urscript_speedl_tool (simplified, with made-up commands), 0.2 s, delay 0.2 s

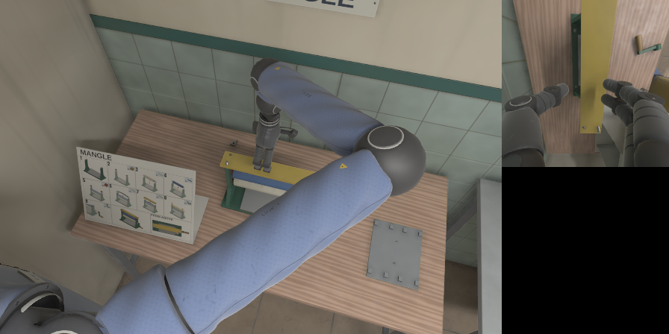R 31 1070 713, -1 100 -1, -32 -2 -95, 59, tips 0 -42 177, 15 40 178, -15 40 178. Base. Camera 2125, -2 85 53, 100 2 0

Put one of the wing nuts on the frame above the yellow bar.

speedl(in_tool([-0.187, -0.144, 0.016, 0.04, -0.04, 0.35]), a=5)
rq_move(177)
set_thumb([0.000, 0.015, -0.002])
set_index([0.000, -0.013, 0.000])
set_middle([0.000, -0.013, 0.000])
set_base([0.000, 0.000, 0.00])
